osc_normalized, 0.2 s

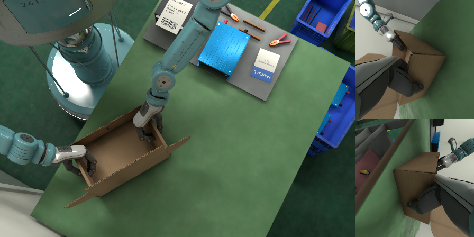R 529 -114 37, 70 9 -71, -16 99 -4, 3, tips 17 34 124, 21 52 123, 7 52 124. L 500 123 47, 55 12 -83, -12 99 6, 14, tips 18 -30 124, 20 -60 124, 4 -58 124. Base. Camera 754 96 1408, -19 8 -98, 40 92 0

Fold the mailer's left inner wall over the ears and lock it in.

[0.000, 0.000, 0.000, 0.000, 0.000, 0.000, 1.00, 0.000, 0.000, 0.000, 0.000, 0.000, 0.000, 0.000, -0.010, -0.006, -0.002, 0.000, -0.001, -0.159, -0.007, 0.000, 0.99, 0.000, 0.000, 0.000, 0.000, 0.000, 0.000, 0.000, 0.000, 0.000, 0.000, 0.000, 0.000]
